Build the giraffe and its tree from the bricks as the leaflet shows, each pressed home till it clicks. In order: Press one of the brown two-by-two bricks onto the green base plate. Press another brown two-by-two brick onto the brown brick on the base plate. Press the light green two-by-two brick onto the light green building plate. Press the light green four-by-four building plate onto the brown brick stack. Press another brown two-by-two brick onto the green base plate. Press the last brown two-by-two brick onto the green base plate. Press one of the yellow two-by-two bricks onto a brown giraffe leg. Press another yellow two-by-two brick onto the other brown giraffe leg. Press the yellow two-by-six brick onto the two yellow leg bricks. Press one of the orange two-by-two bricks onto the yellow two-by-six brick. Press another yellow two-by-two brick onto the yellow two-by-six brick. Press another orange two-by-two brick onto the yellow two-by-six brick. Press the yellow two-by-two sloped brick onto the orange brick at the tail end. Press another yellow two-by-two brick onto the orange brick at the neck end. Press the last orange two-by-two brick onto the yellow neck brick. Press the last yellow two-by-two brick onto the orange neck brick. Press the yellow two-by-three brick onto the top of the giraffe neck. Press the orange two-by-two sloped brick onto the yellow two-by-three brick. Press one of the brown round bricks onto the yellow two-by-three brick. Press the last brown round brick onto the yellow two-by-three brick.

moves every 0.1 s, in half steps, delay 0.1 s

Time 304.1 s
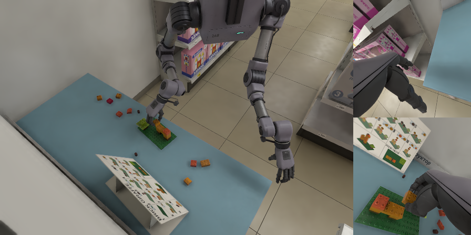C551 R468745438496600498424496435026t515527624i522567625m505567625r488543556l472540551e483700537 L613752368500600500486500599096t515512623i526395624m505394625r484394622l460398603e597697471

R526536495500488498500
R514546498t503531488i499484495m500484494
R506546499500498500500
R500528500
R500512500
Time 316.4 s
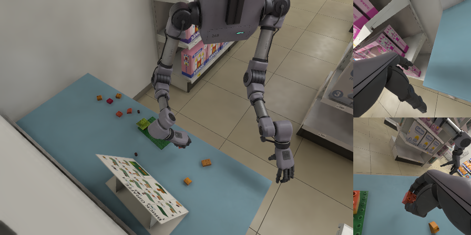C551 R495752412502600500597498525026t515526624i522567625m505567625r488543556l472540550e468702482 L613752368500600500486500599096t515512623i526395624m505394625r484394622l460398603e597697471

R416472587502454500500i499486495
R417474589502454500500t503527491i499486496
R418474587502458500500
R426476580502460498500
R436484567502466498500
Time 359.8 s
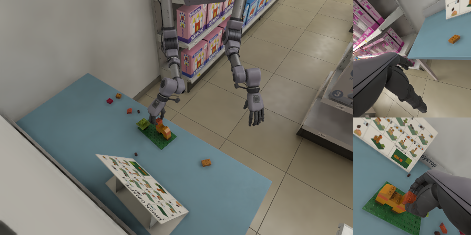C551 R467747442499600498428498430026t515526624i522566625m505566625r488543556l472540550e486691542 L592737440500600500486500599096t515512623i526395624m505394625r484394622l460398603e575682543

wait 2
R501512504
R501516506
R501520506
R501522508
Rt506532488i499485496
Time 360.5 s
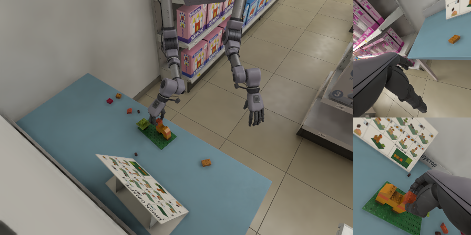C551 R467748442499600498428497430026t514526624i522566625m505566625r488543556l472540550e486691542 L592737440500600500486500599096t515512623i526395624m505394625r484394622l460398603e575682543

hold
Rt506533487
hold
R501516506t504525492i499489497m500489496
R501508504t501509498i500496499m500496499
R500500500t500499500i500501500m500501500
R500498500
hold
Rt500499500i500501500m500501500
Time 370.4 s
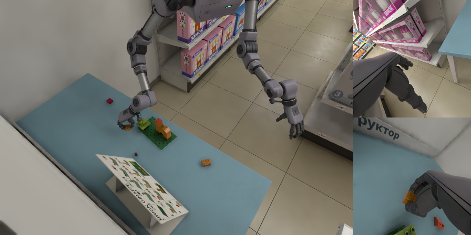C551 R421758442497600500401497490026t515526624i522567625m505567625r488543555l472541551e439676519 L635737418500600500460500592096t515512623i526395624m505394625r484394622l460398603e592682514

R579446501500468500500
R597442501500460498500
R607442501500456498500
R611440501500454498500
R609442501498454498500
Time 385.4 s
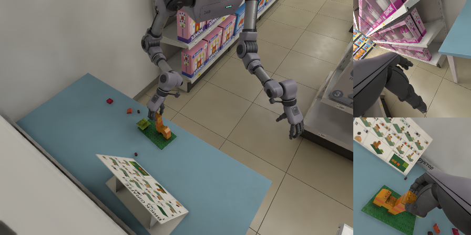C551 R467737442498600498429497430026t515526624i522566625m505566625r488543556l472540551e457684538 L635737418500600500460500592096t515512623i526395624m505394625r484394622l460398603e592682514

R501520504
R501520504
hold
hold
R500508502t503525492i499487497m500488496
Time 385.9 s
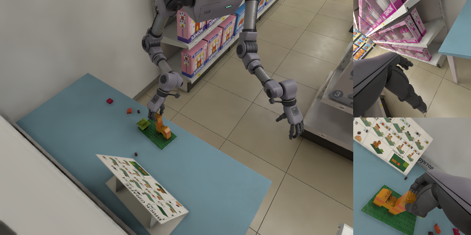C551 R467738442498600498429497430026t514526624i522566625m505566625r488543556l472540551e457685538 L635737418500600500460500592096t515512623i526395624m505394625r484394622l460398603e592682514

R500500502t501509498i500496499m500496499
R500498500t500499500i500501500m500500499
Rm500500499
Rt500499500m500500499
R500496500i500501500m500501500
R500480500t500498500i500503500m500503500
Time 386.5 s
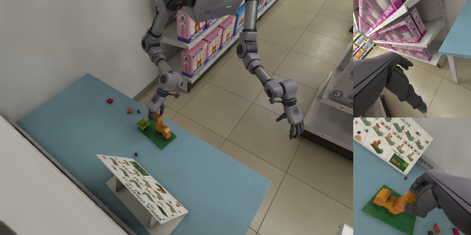C551 R467738442498600498429497430030t514523624i522568625m505568625r488543556l472540551e457684538 L635737418500600500460500592096t515512623i526395624m505394625r484394622l460398603e592682514

R500462500t500494500i501507500m500507501r500499503l500499502
R500454500t500491500i501510500m500509501r500498506l501498505
R500456500t501493500i501507500r500497507l501498507
R500472500t501497500r500499506
R500488500r500500504l500500504
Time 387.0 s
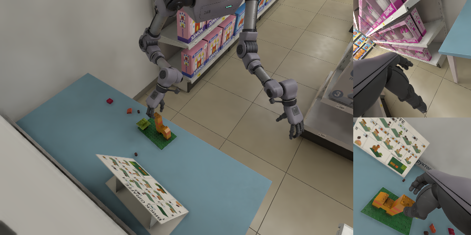C551 R467728442498600498429497430048t515515624i523578625m505578626r489540562l473538556e452683536 L635737418500600500460500592096t515512623i526395624m505394625r484394622l460398603e592682514

R500498500r500500503l500500502
hold
B499499500
B497492500
B494479500
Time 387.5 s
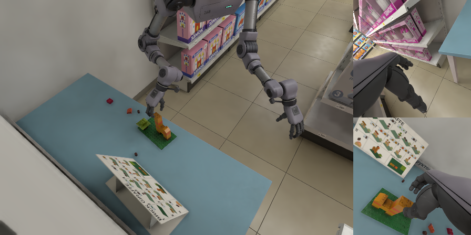C551 R466728443498600498429497430048t515515624i523578625m505578626r489540566l473538559e451682536 L634737418500600500460500592096t515512623i526395624m505394625r484394622l460398603e591682514

B491464499
B487451499
B485444499
B484441500
B485444500
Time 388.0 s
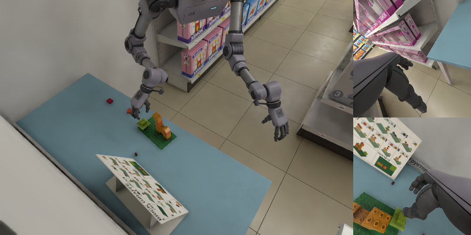C551 R441728439498600498429497430048t515515624i523578625m505578626r489540566l473538559e426683533 L609737414500600500461500592096t515512623i526395624m505394625r484394622l460398603e566682510

B487452500
B491464499
B495480499
hold
hold
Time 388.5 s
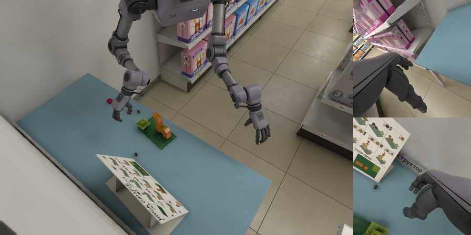C551 R424728436498600498429497430048t515515624i523578625m505578626r489540566l473538559e410682530 L592737412500600500461500592096t515512623i526395624m505394625r484394622l460398603e550682507

hold
hold
hold
hold
hold
R500502502500490500500t500498500i500503500m500503500
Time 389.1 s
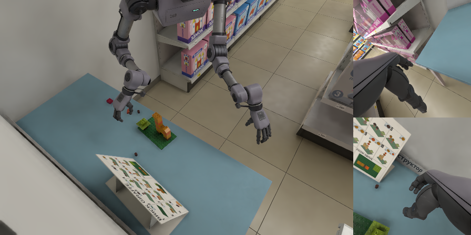C551 R425728437498600498429497430048t515515624i523578625m505578626r489540566l473538559e410682531 L593737412500600500461500592096t515512623i526395624m505394625r484394622l460398603e550682507

R499506504500478500500
R499512506500462500500t500498500
R501516508502450500500
R501518508502444500500
R501518508500442498500
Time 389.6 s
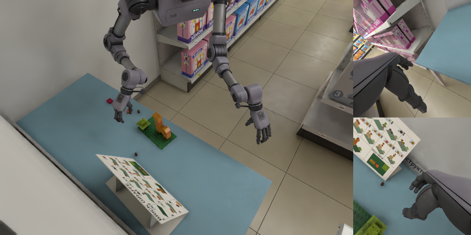C551 R425730438498600499452498412053t515513624i524581625m505581626r489540566l473538559e399673533 L593737412500600500461500592096t515512623i526395624m505394625r484394622l460398603e550682507

R501520508500438498500
R501518508500438500500
R503518508500440500500
R503520508502440498500
R501520508502440498500
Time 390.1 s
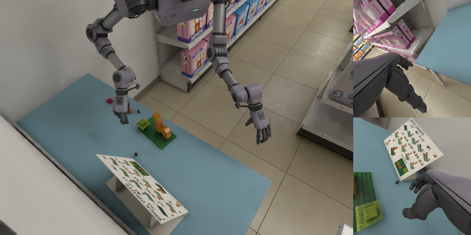C551 R425735440498600498504498400053t515513624i524581625m505581626r489540566l473538559e382656528 L593737412500600500461500592096t515512623i526395624m505394625r484394622l460398603e550682507

R499518508502440498500
R501518508500438500500
R501518508500438500500
R501520508502440500500
R501520508502440500500
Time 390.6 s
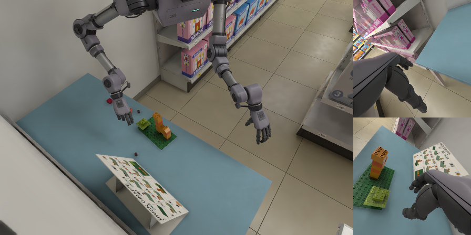C551 R426740442499600499555499416053t515513624i524581625m505581626r489540566l473538559e374647518 L593737412500600500461500592096t515512623i526395624m505394625r484394622l460398603e550682507

R501518506502440500500
R501518508502440500500
R498518512502440500500
R498518518502440500500
R496518528502440500500
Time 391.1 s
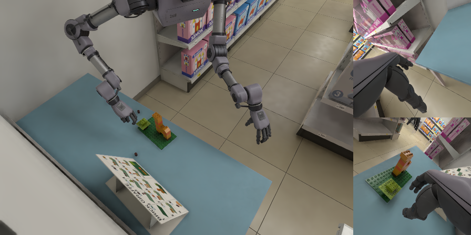C551 R425745445499600499590500455053t515513624i524581625m505581626r489540566l473538559e372641503 L593737412500600500461500592096t515512623i526395624m505394625r484394622l460398603e550682507

R493518533502438498500
R491518539502438498500
R490518541502438498500
R488518545504438499500
R486518545504440501500
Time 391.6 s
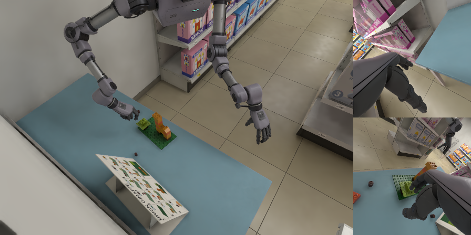C551 R423750454500600499600500508053t515513624i524581625m505581626r489540566l473538559e374646502 L593737412500600500461500592096t515512623i526395624m505394625r484394622l460398603e550682507

R486518543502438500500
R488520543502438500500
R488520543502438500500
R486520545502440500500
R486518545502440500500
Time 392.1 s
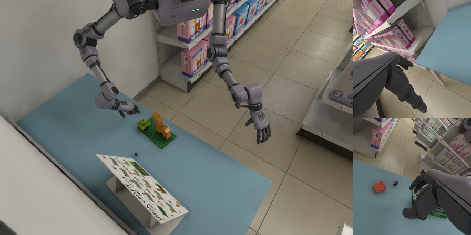C551 R420755465501600501581499559053t515513624i524581625m505581626r489540566l473538559e381658507 L593737412500600500461500592096t515512623i526395624m505394625r484394622l460398603e550682507

R486520545502438500500
R488520543502438500500
R488520543502438500500
R488518543502438502500
R486518541500442502500
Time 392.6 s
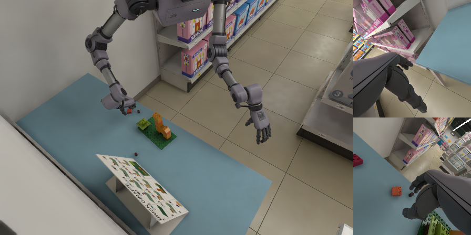C551 R416760476502600502539497592053t515513624i524581625m505581626r489540566l473538559e391670516 L593737412500600500461500592096t515512623i526395624m505394625r484394622l460398603e550682507

R489518539500444500500
R489516537500450500500
R493516525500464502500
R494518515500478502500
R497512506500490502500
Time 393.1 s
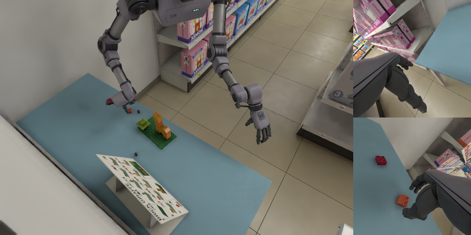C551 R414764484501600503498497600053t515513624i524581625m505581626r489540566l473538559e400677525 L593737412500600500461500592096t515512623i526395624m505394625r484394622l460398603e550682507

R500504502500496502500
R500502502
hold
hold
hold
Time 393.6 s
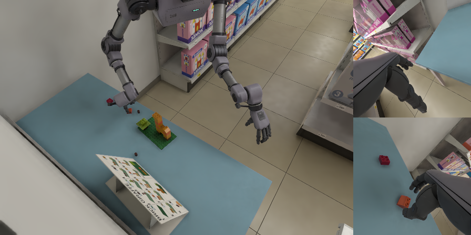C551 R414765485500600503495497600053t515513624i524581625m505581626r489540566l473538559e402678525 L593737412500600500461500592096t515512623i526395624m505394625r484394622l460398603e550682507

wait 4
R502498500
hold
hold
hold
R502516502t500504500i500497500m500496500
R503532505t500507500i499493500m500493500
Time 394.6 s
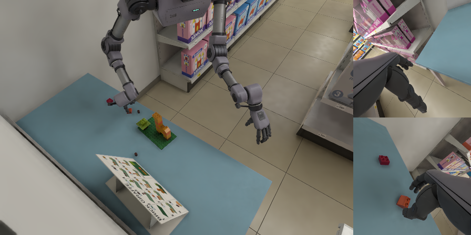C551 R414766485500600503495497600052t515514624i524581625m505580626r489540566l473538559e403679526 L592737412500600500461500592096t515512623i526395624m505394625r484394622l460398603e550682507

R506542503t500510500i499490500m500490500
R502538500t500511500i499489500m500489500
R500524500t500510500i499489500m500489500
Rt500508500i500495500m500494500
Rt500505498i500497499m500496498
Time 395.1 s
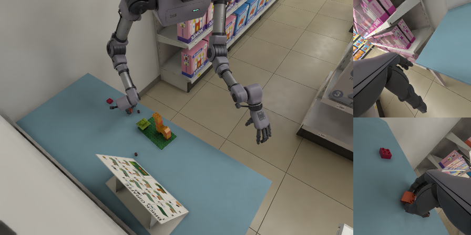C551 R414773485500600503495497600028t515525625i522568626m505568626r489540566l473538559e408683525 L592737412500600500461500592096t515512623i526395624m505394625r484394622l460398603e550682507

Rt502522493i499490497m500489495r500501498l500500498
Rt504536484i499482493m500482491r500500497
Rt505541482i498480493m500480491l500500497
Rt505541481i498478492m500478490r500500497
Rr500500497l500500498
Rt506540482i498479493l500500498
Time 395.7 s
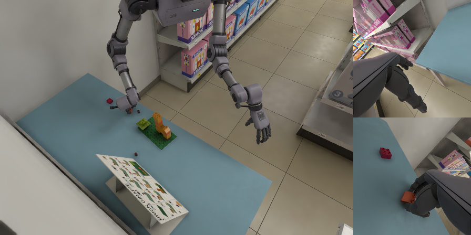C551 R414773485500600503495497600025t514527624i522567625m505567625r489540561l473538556e408683525 L593737412500600500461500592096t515512623i526395624m505394625r484394622l460398603e550682507

Rt505537484i498480494m500480492r500500497l500500498
Rt505534485i499482494m500482492l500501498
Rt505532487i499483495m500483493r500501497l500501498
Rt504529489i499485495m500484494l500501498
Rt504527490m500485494r500501498l500501498
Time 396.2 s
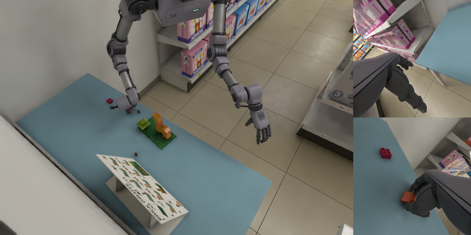C551 R414773485500600503495497600026t515526624i522567625m505567625r488541557l473539552e408683525 L593737412500600500461500592096t515512623i526395624m505394625r484394622l460398603e550682507

R500498500t503525491i499487496m500486495r500501499
R500480500t503525492m500487495r500501499l500501499
R502460498t503525492r500502499
R507450493500504500500t503526491m500486495
R518448484500508500500t503527491i499486496
R537446469500518500500t503529490m500485494
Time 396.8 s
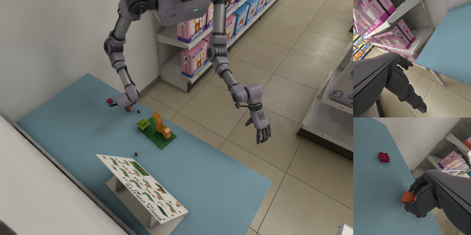C551 R415765484500600502497498600026t515526624i522567625m505567625r488543556l472540551e402679525 L592737412500600500461500592096t515512623i526395624m505394625r484394622l460398603e550682507

R557444453502528498500t504532488i499484495m500484493
R571438439502534498500
R580434432500538498500
R586428429500540498500t504531488
R584430429500542498500
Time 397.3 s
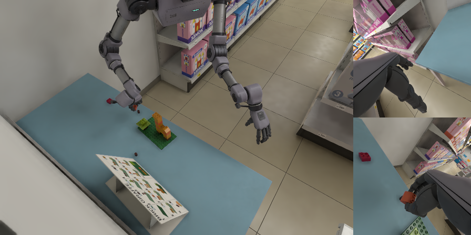C551 R432750471501600502523498597026t515526624i522567625m505567625r488543555l472540551e400678514 L593737412500600500461500592096t515512623i526395624m505394625r484394622l460398603e550682507

R587428427500542498500
R584430431500540498500
R584430433500540498500
R580434434500540498500t503530489m500485494
R568444443500534498500
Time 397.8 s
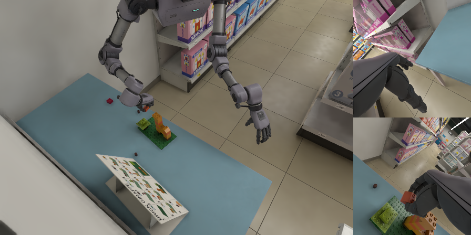C551 R453731453502600502556497583026t515526624i522567625m505567625r488543555l472540551e405681499 L593737412500600500461500592096t515512623i526395624m505394625r484394622l460398603e550682507

R555460455500526498500
R538484471500518500500
R525508481500512500500
R513530492t504529490i499485496
R505540497
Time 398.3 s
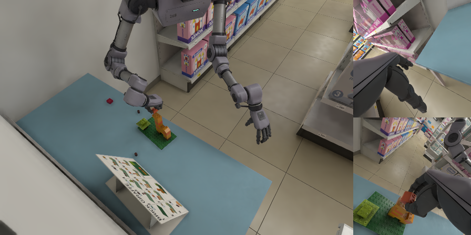C551 R465726444503600502571497571026t515526624i522567625m505567625r488543555l472540551e413685495 L593737412500600500461500592096t515512623i526395624m505394625r484394622l460398603e550682507

R500528500
hold
Rt503527490i499486495m500486494
Rt503527491m500487495
Rt503526491i499487496
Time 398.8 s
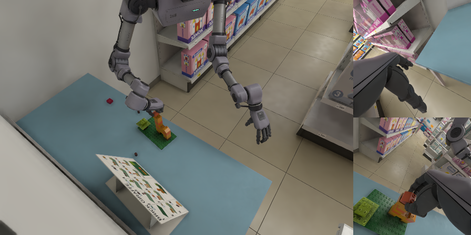C551 R465731444503600502571497571026t515526624i522567625m505566625r488543555l472540551e416687496 L592737412500600500461500592096t515512623i526395624m505394625r484394622l460398603e550682507

Rt503528490i499486495m500486494
Rt503530489i499485495m500485494
hold
Rt504531489
hold
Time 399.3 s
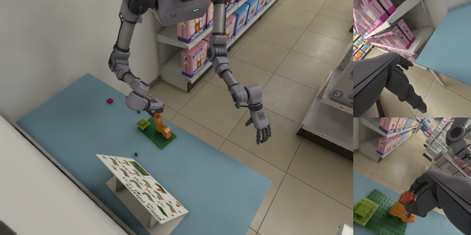C551 R465731444503600501571497571026t515526624i522567625m505567625r488543555l472540551e415687496 L593737412500600500461500592096t515512623i526395624m505394625r484394622l460398603e550682507

hold
R502504502
R503506505498498498500
R503506505
R500506502
R500506500
R500506500
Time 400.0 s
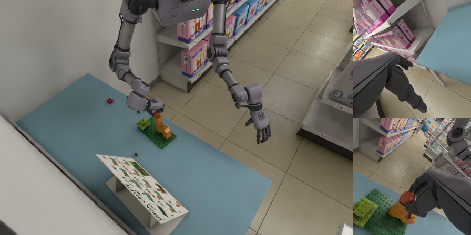C551 R465732445504600501570496571026t515526624i522567625m505567625r488543555l472540551e416687497 L593737412500600500461500592096t515512623i526395624m505394625r484394622l460398603e550682507

R500504500
R500506500
R500510500
R500512500
hold
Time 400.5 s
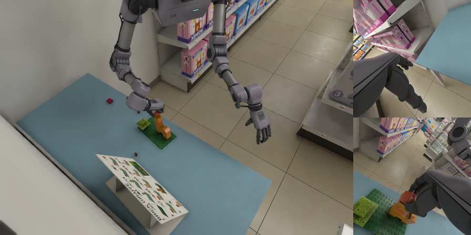C551 R465733445504600501570497572026t515527624i522567625m505567625r488543555l472540551e417687497 L592737412500600500461500592096t515512623i526395624m505394625r484394622l460398603e550682507

Rt504533487i499482494m500483493
Rt504535486i499481494m500482492
hold
R500510502t504535485
R500502500
R500496500
R500492500
R500490500t504534487i499482494
R498492500t503532487i499483494m500483493
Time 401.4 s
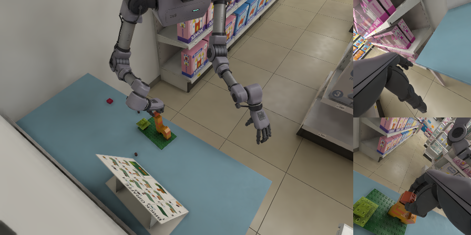C551 R465731445504600501570497571025t515527624i522567625m505567625r488543555l472540551e416687497 L593737412500600500461500592096t515512623i526395624m505394625r484394622l460398603e550682507

Rt503531489i499484495m500484494
Rt503529489i499485495m500485494
Rt503528490i499485496m500486494
Rt503527491i499486496
hold
